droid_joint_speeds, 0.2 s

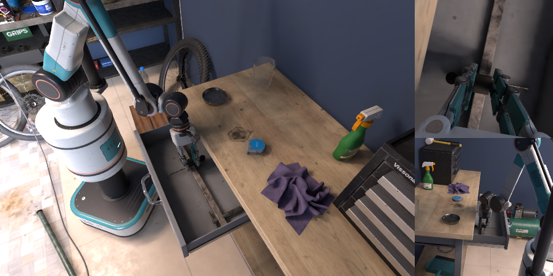R joints -5 36 165 -15 77 51, 536 -19 49, 24 -23 -94, -70 -71 0, 31. Torso joints 20. Camera 783 -531 873, -21 61 -77, 95 32 -1

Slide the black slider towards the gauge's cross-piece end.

[0.16, 0.06, -0.13, 0.03, -0.04, -0.16, 1.00, 0.000]
